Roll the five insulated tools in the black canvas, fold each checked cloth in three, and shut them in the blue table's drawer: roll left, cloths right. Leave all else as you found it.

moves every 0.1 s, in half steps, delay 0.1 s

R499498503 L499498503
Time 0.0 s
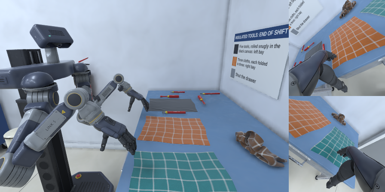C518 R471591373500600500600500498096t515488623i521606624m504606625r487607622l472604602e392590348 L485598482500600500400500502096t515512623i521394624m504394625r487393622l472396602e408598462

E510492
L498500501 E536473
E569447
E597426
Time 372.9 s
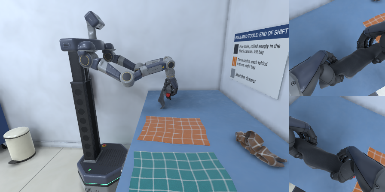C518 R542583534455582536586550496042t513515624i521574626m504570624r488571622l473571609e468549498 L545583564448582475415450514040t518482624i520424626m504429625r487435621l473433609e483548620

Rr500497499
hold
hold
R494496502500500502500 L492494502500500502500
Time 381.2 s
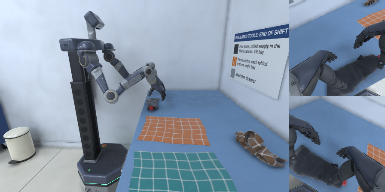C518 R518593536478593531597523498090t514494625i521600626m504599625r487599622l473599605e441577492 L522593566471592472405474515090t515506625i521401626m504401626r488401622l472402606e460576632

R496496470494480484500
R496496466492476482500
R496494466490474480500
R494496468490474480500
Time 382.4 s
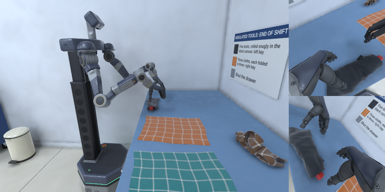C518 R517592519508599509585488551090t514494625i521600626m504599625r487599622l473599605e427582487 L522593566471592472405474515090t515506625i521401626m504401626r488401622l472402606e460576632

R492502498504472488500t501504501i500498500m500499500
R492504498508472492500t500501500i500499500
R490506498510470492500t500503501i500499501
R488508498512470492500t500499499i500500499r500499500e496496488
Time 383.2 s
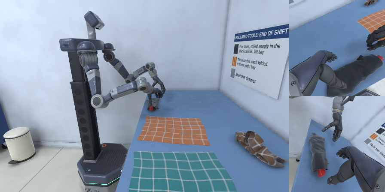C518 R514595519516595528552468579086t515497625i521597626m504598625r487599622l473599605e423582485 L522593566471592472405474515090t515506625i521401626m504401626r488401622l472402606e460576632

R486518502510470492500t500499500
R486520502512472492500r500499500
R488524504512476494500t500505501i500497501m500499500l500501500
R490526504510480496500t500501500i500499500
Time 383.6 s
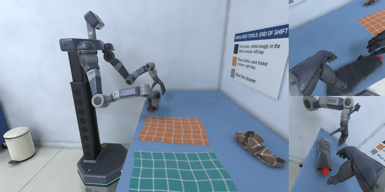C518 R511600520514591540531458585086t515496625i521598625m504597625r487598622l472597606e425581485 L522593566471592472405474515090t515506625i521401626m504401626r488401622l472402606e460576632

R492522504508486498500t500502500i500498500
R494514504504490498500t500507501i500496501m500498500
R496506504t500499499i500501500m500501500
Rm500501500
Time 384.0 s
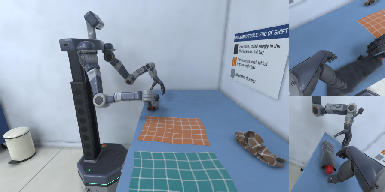C518 R510604521512588545522453586078t515502626i521594626m504596625r487598622l472598606e427581485 L522593566471592472405474515090t515506625i521401626m504401626r488401622l472402606e460576632

hold
hold
R498500504t500499500
R498500506
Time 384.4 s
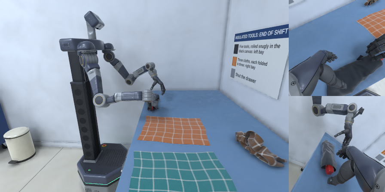C518 R510604521512588545522453586085t515497624i521597626m504597625r487598622l472598606e427581485 L522593566471592472405474515090t515506625i521401626m504401626r488401622l472402606e460576632

R498498510
R498498514
R496498518
R496498520
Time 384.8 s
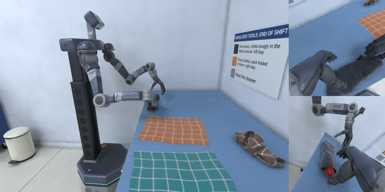C518 R510604523512589545522453586085t515497624i521597626m504597625r487598622l472598606e427581485 L522593566471592472405474515090t515506625i521401626m504401626r488401622l472402606e460576632

R496500522
R496500522
R498498522
R498498520
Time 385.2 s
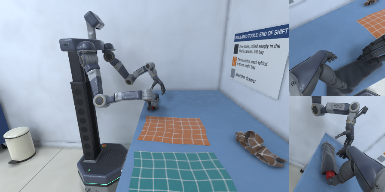C518 R510604528512589545522453586086t515496624i521597626m504597625r487598622l472598606e427582487 L522593566471592472405474515090t515506625i521401626m504401626r488401622l472402606e460576632

R496500518
R496500516
R496498512
R498498508t500502501
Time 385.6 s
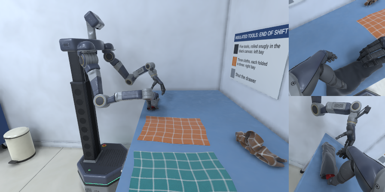C518 R509604531512589545522454586086t515496624i521597626m504597625r487598622l472598606e426583488 L522593566471592473405474515090t515506625i521401626m504401626r488401622l472402606e460576632

R498500506
hold
Rt501502500
R498498500
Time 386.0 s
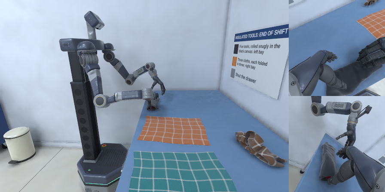C518 R509604532512589545522454586085t515497625i521597626m504597625r487598622l472598606e426583489 L522593566471592472405474515090t515506625i521401626m504401626r488401622l472402606e460576632

Li500499500
R498498496 L498498502t500497501i500501500
R498498492 L500496504t500492502i500503501m500502500r500501500
R500498486t500499500 L502494508t500499500i500499500m500500499
R500498480t500499500l500502499e504492486 L504492512t500495501i500502501m500501500r500502500l500501500
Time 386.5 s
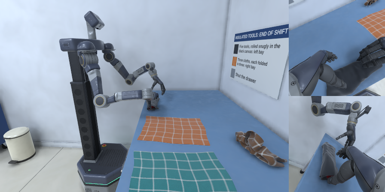C518 R509604531512588545522453586084t515498625i521597626m504597625r487598622l472598606e426583489 L522593567471592472405474515086t515503626i521402626m504402626r488401622l472402606e460576632

R500496476500502500500i500499500r500499500l500499500 L506490516t500505499i500498499
R502494474498504500500i500500499m500499500r500500499l500501499 L508488520500500498500t500499500i500502500m500502500r500504500l500502501
R502482474496512502500t500502500i499500500r500497500l500497502 L510486522504500496500t500502499i500500499m500504500
R502468476492522504500t500508501i500497501m500498500r500495500l500495502 L510482526506500494500t500499499i500503499m500504500r500503500
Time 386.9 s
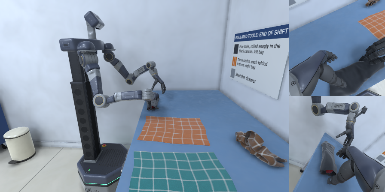C518 R510604526512589545523454586084t515497625i521596625m504597625r487597622l472598605e426582486 L524591570471592472404475515085t515503626i521402626m504403625r488403622l473406607e461575633

R502456480490528504500t500504500i500495500m500495500 L512480528508500492500m500504500r500503500l499501501
R504448484488530504500t500503500i500496500m500495500r500496500l500497502 L512482528508500490500t500498499i500504500m500504500r500503500l500502501
R506450488490530504500t500501499i500498499m500495500r500497500l500498501 L512484524508502490500t500497500i500506500m500504500r500504500l500503501
R506458494490530506500t500498500i500501500m500499500r500497500l500497501 L512486518508502492500t500496500m500504500l500503501
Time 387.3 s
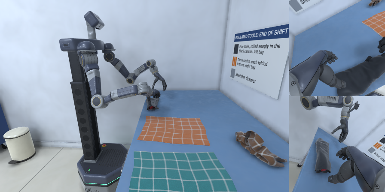C518 R511595521517592535541461582074t515502625i521592626m504592625r487592622l472593607e423583486 L527587576477595477403480514079t515501625i521406625m504408625r488408622l472406608e462574635

R508468498492530508500t500504500i500497500m500499500l500498501 L510488514506500494500t500495500i500504500r500503500
R510476502494530508500t500504500i500496500m500497500r500498500l500498501 L510490512506500494500i500503500m500502500l500502501
R510480504496530508500t500503500i500496500r500498500 L510490512504500494500t500496500
R510482502498530508500i500499500m500499500r500497500l500498501e506496496 L508488510504498494500t500496500i500503500m500502500r499502500l500502501
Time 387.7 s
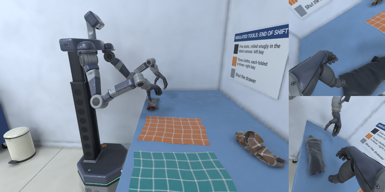C518 R513588519519595525561469573069t515505625i521589625m504589625r487589622l472591609e422583486 L530585579482597483402484514069t515496625i521412625m504412625r488411622l473409609e463573636

R512484504498530510500t500506500i500497500m500498500r500498500 L508488510504498494500t500498500i500501500
R514484504496530510500t500501500i500499500m500499500r500498500l500498500 L508490508504500494500t500496500i500503500m500502500r500503500l500502500
R516484504496530510500t500505500i500496500m500497500 L510490508504500494500t500491500i500506500m500503500
R516486506498530510500t500498500i501500500m500499500r500498500l500499499 L510490508504500494500t500497500i500502500m500501500r500502500l500502500
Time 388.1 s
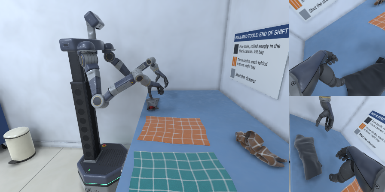C518 R516585520516597519578475557063t515509625i521586625m504587625r487586622l473587610e424582486 L533583581486598485402488513063t515492625i521415625m504414625r487414622l473412610e464572637

R518488508498528510500t500504500i500497500m500499500l499501499 L508492508504500494500t500494500i500504500m500504500
R518488508496528510500t500499500i500499500r500498500l499503499 L508492506504498494500t500502500i500499500m500502500r500502500l500502500
R520488508496530508500t500504500i500497500m500498500l499502498 L508492506504498494500
R520490510496530508500t500499500i500499500m500499500r500498500l499504498 L506492504504500494500t500502500i500499500m500501500r500502500l500502500
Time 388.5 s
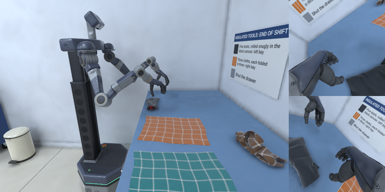C518 R521582521512598514591483538059t515510625i521584625m504585625r487584622l474583611e430580485 L535581583491599488401492512053t515486625i521419625m504418625r487416622l473414609e465571637

R522492510496530510500t500504500i500497500m500499500l499500499 L506494504504500494500
R524492512498530510500t500499500i500499500r500498500l499499500 L506494504504500494500i500501500l499500500
R524492514498530510500t500505500i500497500m500498500 L506494504504500496500t500497500i500502500m500501500r500502500l500501500
R526494516496530510500t500502500i500498500m500496500r500498500l500498500 L506494502504500496500t500492499i500504500m500502499l500502500
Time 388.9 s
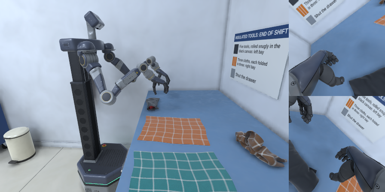C518 R526580523508599509598491517056t515512625i521581625m504584625r487582622l472584609e438576486 L537580584495599491401496511055t515488625i521418625m504418625r487418622l473416609e466570637

R524494518496528508500t500503500i500498500m500499500 L504498502504500494500t500497500i500502500m500501500
R520496516498524506500t500509498i500494499m500497499l500499500 L504498502t500493499i500505500m500504500r500501500
R516496514498518504500t499500500i500499500m500498500r500499500 L502498502502498496500t500503500i500499500m500501500
R510498510498514504500i500502500 Li500499500
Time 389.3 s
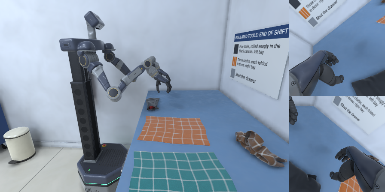C518 R531580526502600506600498496048t516517624i521578625m504581625r487580622l472582610e447571490 L539580584498600494401499511046t515482624i521422625m504420625r487419622l473418609e466570637

R506498506t500495500 L498500498
Ri500501500
L498498500
R496500500500500500500
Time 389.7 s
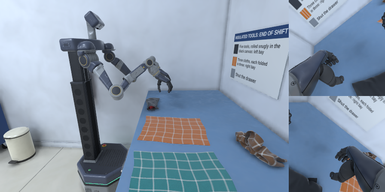C518 R533579527501600505599500489050t515514624i521579625m504580625r487580622l472582610e450569491 L539580584499600495401500511050t515485624i521421625m504421625r487420622l473418609e466570637

hold
B501497500
B502491500
B505482500
B508472500
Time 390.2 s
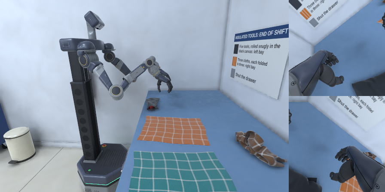C518 R533579526501600505599500489050t515514624i521579625m504580625r487580622l472582610e451570489 L540579583499600494401500511050t515485624i521421625m504421625r487420622l473418609e466570636

B510463501
B512456501
B514449500
B516444500
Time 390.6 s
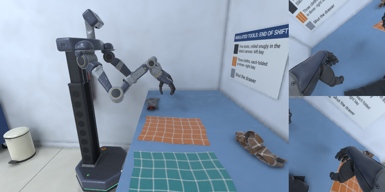C518 R536579510501600505599500489050t515514624i521579625m504580625r487580622l472582610e453570474 L542579567499600494401500510050t515485624i521421625m504421625r487420622l473418609e469570620

B517440501
B517437501
B517435501
B518435501
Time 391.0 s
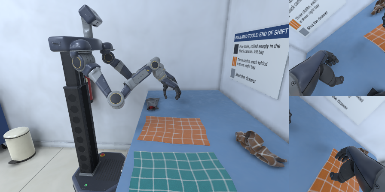C518 R541579484501600505599500490050t515514624i521579625m504580625r487580622l472582610e458570447 L547580541499600494401500510050t515485624i521421625m504421625r487420622l473418609e473570593

B518436501
B517438500
B516442500
B515448501
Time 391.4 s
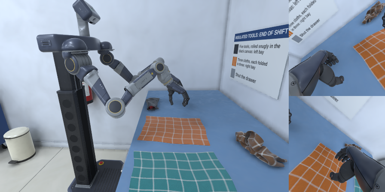C518 R545579455501600505599500490050t515514624i521579625m504580625r487580622l472582610e463570418 L551579512499600495401500510050t515485624i521421625m504421625r487420622l473418609e478570564

B513454501
B510461500
B508469500
B506478501
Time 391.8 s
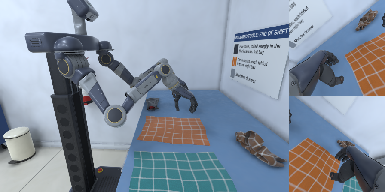C518 R549580433501600506600500490050t515514624i521579625m504580625r487580622l472582610e466570397 L555579490499600495400500510050t515485624i521421625m504421625r487420622l473418609e481570543

B504487501
hold
hold
hold
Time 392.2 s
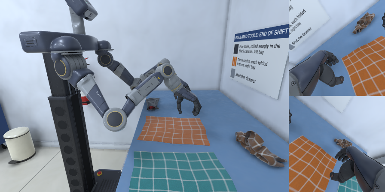C518 R550579427501600506600500490050t515514624i521579625m504580625r487580622l472582610e468570390 L556579484499600495400500510050t515485624i521421625m504421625r487420622l473418609e482570537

hold
hold
hold
E494500
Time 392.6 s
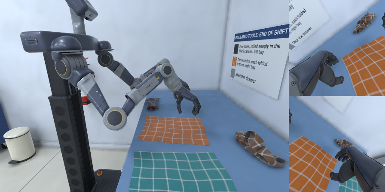C518 R550579428501600505600500490050t515514624i521579625m504580625r487580622l472582610e467570391 L556579485499600494400500510050t515485624i521421625m504421625r487420622l473418609e482570537

E482500
E475500
E479500
hold
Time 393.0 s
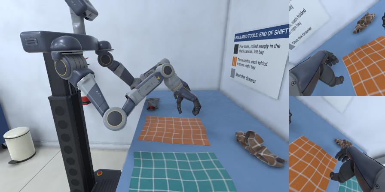C518 R550579428501600505600500490050t515514624i521579625m504580625r487580622l472582610e467570391 L556579485499600495400500510050t515485624i521421625m504421625r487420622l473418609e482570537

hold
hold
hold
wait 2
R508506495t500501500r500499500l500499500 L510506495t500499500r500501500l500501500
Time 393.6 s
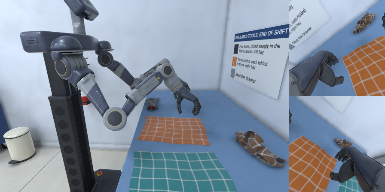C518 R550579428501600505600500490050t515514624i521579625m504580625r487580622l472582610e467570391 L556579485499600495400500510050t515485624i521421625m504421625r487420622l473418609e482570537

R519516488r500498500l500497500 L523516490r500503500l500502500
R532528481500502500500t500505500i500497500m500498500r500498500 L540528482502502500500t500495500i500503500m500501500
R542538476498504500500t500503500m500496500r500497500 L552536475502504500500t500497500m500503500r500503500l500502500
R548546473498504500500t500503500i500498500m500499500r500497500l500497500 L559544472502504498500t500497500i500502500m500501500r500503500l500503500
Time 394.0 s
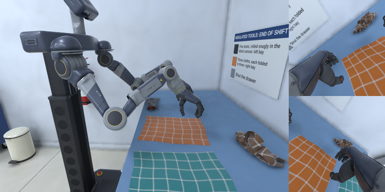C518 R554583425500600505599500490048t515516624i521578625m504579625r487578622l472580610e468569391 L561583482499600495401500510048t515484624i521422625m504421625r487422622l473420609e484568535

R550552473500504498500t500508499i500496499m500498499r500495500l500495500 L563552471500504498500t500492499i500504500m500502500r500504500l500505500
R546554475500506498500t499500500i500499500m500499500 L556554476500504498500t500497500i500504500m500504500
R538552480498506498500t500504500i500497500m500497500r500497500l500497500 L544554481502504498500t500498500i500504500r500503500l500503500
R527552489t500501501 L533552489502504498500m500504500
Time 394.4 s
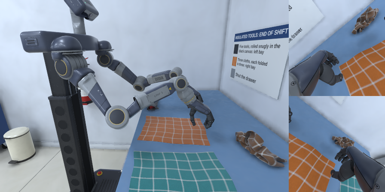C518 R565595419500600505599501486039t515521624i521574625m504576625r487573622l472575610e470568392 L574594476499600496401499514037t515477624i521426625m504424625r488426622l473424609e489564529

R520554496500502498500t500502500i500499500m500499500r500499500 L523552494t500498500i500502500m500499500r500502500l499502500
R514552499t500507499i500497500m500498500 L516552498t500499500i500501500m500502500
R508548499t500502500i500500501m500499500 L508550499t500496500i500503500m500501500
R504538500t500507499i500497500m500498500 L504538502t499500500i501500500m500502500
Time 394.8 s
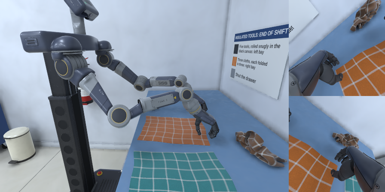C518 R571607418500600504599500484034t515524624i521572625m504574625r488572622l473574610e471568395 L581606475499600497401499515034t515477624i521429625m504427625r488428622l472427609e490563524

R500526500t500497501i500499500m500498500 L500526500i500499500m500501500
R498516502 L498518500t500502500i500499500
R498512502 L496512500
R498506500t500498500 L496504500
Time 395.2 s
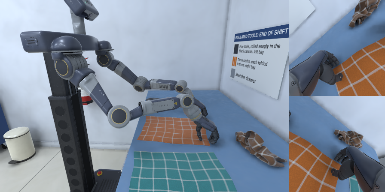C518 R572613417501600504599500484031t515525624i521571625m504571625r488572622l473574610e470570396 L582613475499600497401500515033t515477624i521429625m504429625r488429622l472427609e489564523

Re504494496 L498502500
hold
Rt500498500
Lt500500501
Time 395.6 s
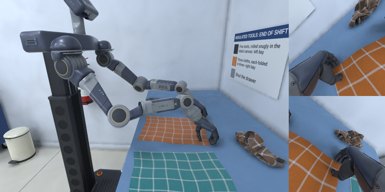C518 R572614418501600504599500484032t515524624i521571625m504571625r488572622l473574610e470569395 L581614474499600497401500515033t515477624i521429625m504429625r488429622l472427609e489564523

hold
R496502500t500503500i500496500m500496500r500495500l500496500 Lt500497500i500504500m500503500r500505500l500504500
R494502501t500504500i500495500m500495500 L494502503t500494500i500505500m500504500r500506500l500505500
R492502501i500495500m500495500r500495500l500496500 L492502503t500494500i500505500m500504500r500506500l500505500
R492502501t500504500i500495500m500495500r500495500l500495500 L492502503t500495500i500505500m500504500r500506500l500506500
